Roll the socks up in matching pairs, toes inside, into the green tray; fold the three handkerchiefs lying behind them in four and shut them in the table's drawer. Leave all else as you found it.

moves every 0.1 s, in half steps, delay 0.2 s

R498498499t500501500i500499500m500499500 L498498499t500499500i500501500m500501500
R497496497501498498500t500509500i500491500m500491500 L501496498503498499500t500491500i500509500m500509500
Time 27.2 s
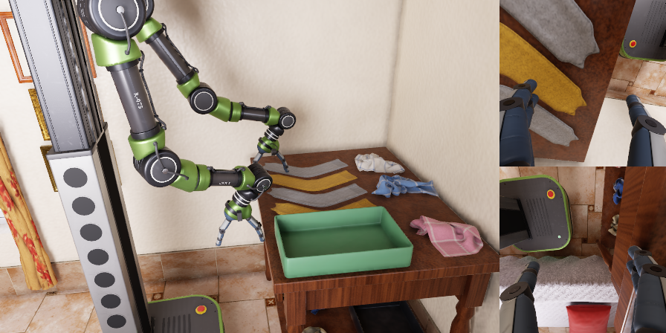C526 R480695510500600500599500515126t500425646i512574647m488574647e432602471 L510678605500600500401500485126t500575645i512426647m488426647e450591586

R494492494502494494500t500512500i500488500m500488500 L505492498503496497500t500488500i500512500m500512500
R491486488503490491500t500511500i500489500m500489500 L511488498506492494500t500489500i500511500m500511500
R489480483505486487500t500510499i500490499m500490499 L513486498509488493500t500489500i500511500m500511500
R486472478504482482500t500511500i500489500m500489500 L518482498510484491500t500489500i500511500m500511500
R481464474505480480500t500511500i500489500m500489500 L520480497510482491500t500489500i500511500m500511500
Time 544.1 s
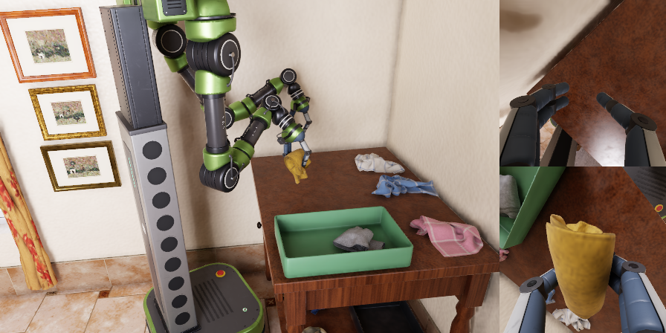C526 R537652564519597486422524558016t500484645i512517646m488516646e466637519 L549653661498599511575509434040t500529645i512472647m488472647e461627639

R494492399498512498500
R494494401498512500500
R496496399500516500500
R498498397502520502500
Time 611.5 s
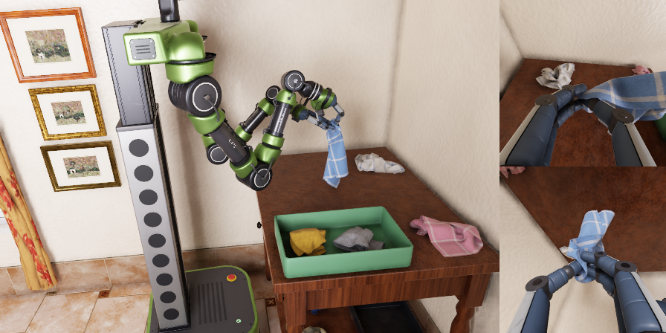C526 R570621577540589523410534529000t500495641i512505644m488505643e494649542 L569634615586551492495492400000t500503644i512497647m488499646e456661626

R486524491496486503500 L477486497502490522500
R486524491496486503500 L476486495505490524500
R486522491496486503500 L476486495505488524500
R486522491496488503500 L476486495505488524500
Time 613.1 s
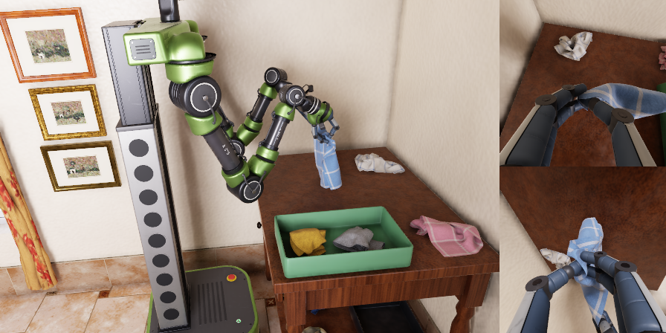C526 R564632573531592524405531505000t500495641i512505644m488505643e486655533 L558629613561579509515500401000t500503644i512497647m488499646e473656624

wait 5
R498496500 L498496500
R498486500e502488502 L498486500e500490500
R498472500e502474502 L498472500e500474500
R498454498e502456502 L498456500e500458500
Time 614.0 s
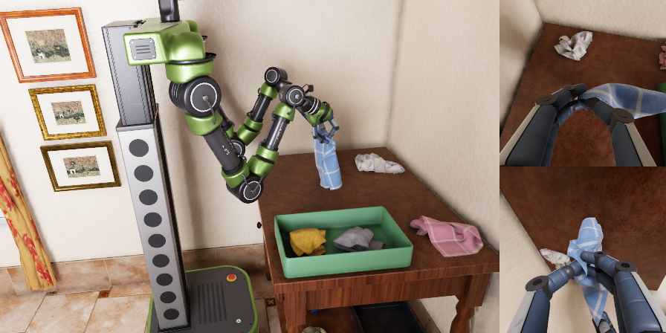C526 R564632573531592524405531505000t500495641i512505644m488505643e486655533 L558628613561579509515500401000t500503644i512497647m488499646e473656624

R498440498e507444503 L496440499e504446499
R498430498e509438506 L496430499e510438500
R498432498e509438504 L498430498e508438500
R498436498e505440503 L498436498e504440499
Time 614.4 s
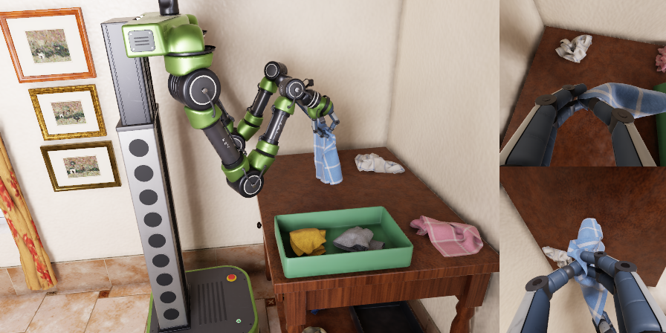C526 R564626573531592524405531505000t500495641i512505644m488505643e486650533 L558621613561579509515500401000t500503644i512497647m488499646e474651624

R498440498e502440502 L498440498e500442500
R498440498e502440500 L498442498e500442500
R498440498e502440500 L498440500e500442500
R498442500e500442500 L498442500e498442500
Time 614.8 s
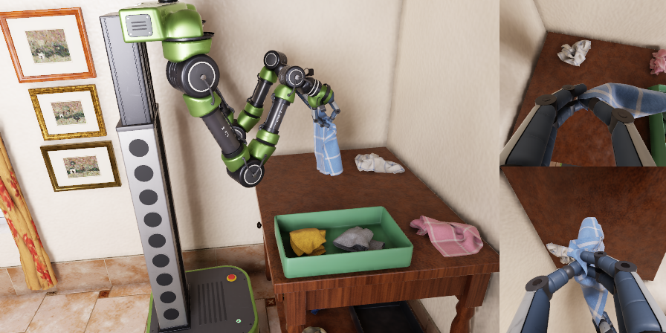C526 R564616573531592524405531505000t500495641i512505644m488505643e487640534 L558611613561579509515500401000t500503644i512497647m488499646e475641624

R498442500e502440500 L498440500e500442500
R498442500e500442500 L498440498e500442500
R498440498e502440500 L498440498e500442500
R498440498e500440500 L498440498e500442500
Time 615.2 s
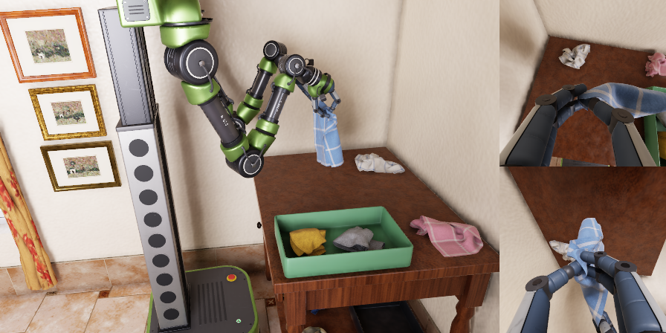C526 R564607573531592524405531505000t500495641i512505644m488505643e487631534 L558603613561579509515500401000t500503644i512497647m488499646e475632624

R498444498e498442498 L498446498e494444499
R498454498e493446493 L498456498e487448499
R498470498e493462495 L498470498e488464500
hold
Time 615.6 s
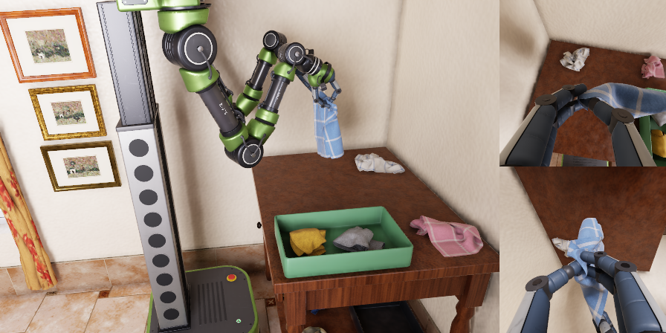C526 R564598573531592524405531505000t500495641i512505644m488505643e487622534 L558594613561579509515500401000t500503644i512497647m488499646e475623624

hold
hold
L500496500
hold
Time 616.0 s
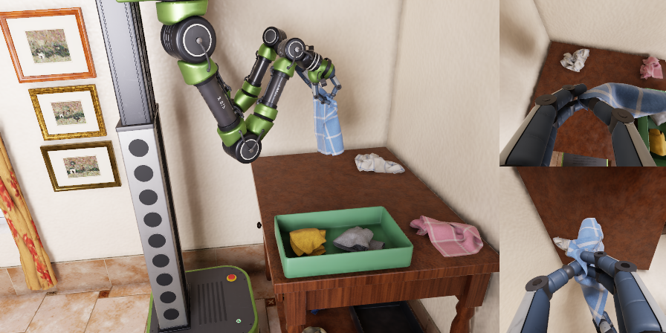C526 R564595573531592524405531505000t500495641i512505644m488505643e486618533 L558591613561579509515500401000t500503644i512497647m488499646e473619624

hold
hold
hold
R500502498502500500500 L502496498
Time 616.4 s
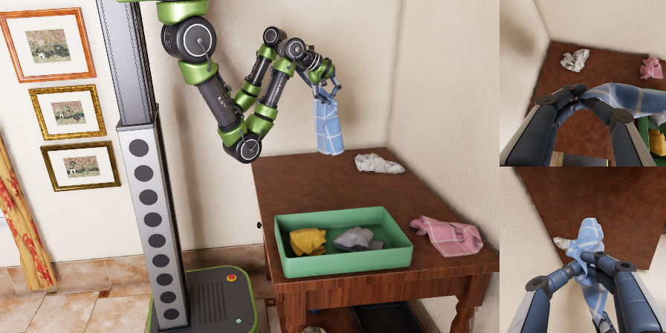C526 R564595573531592524405531505000t500495641i512505644m488505643e486618533 L558591613561579509515500401000t500503644i512497647m488499646e473618624

R502506498504500499500 L505496497
R504512497506498499500 L511494496500498500500
R504516497508498498500 L515494495
R505520497510496498500 L521492494
R507524496512496500500 L525490491
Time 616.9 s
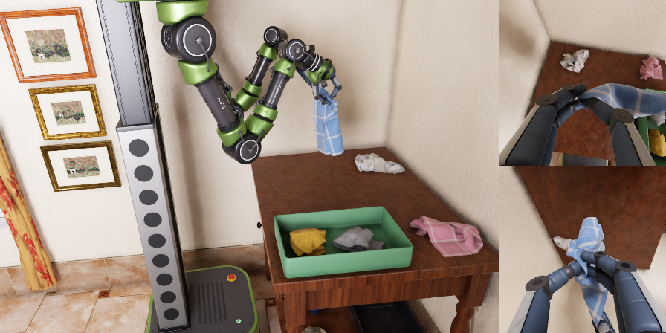C526 R565596573531591526405531506000t500495641i512505644m488505643e485618532 L559591613561579509515500401000t500503644i512497647m488499646e474618624

R511526496514496497500 L529488490
R511528496516496499500 L530488488
R512528498516496497500 L530490488500498500500
R510528498516496497500 L530490486
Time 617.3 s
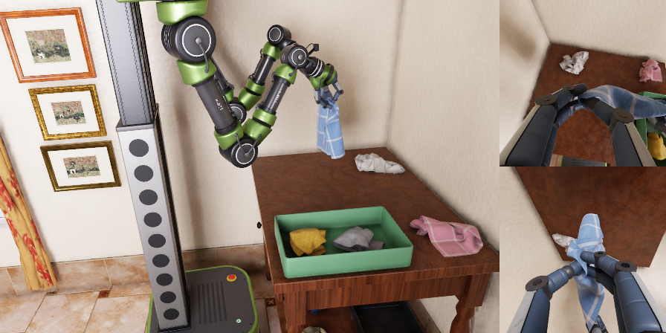C526 R566600573531590531405531506000t500495641i512505644m488505643e482620529 L563590612561579510516500401000t500503644i512497647m488499646e478617623

R510528500516496497500 L530490486
R510528500516496497500 L529490484
R513528501516496497500 L529490484500498498500
R513526501516496497500 L529490482
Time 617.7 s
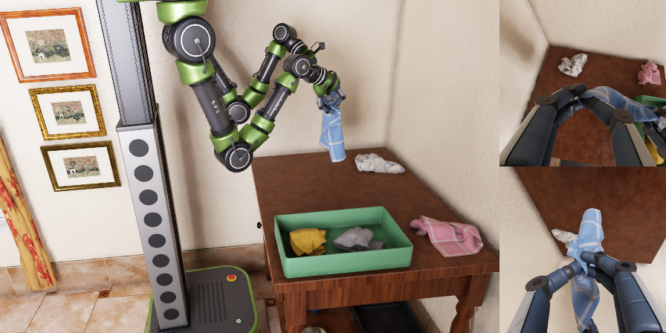C526 R568604573532586539405532506000t500495641i512505644m488505643e478621525 L568588610561579510516500401000t500503644i512497647m488499646e482615622

R513526501516496497500 L529492482
R513526503516496497500 L527492482
R515526503516496499500 L527494480
R515526505516496499500 L527492480
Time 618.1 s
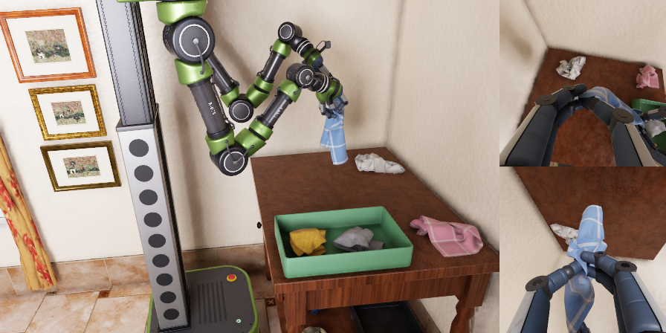C526 R571608573532582547406533507000t500495641i512505644m488505643e474622522 L573587607561579511517500401000t500503644i512497647m488499646e485613621

R516524507516496497500 L527492480500498500500
R516524507516496497500 L527494480
R516524509516496497500 L524494479
R516524509516496497500 L524494477
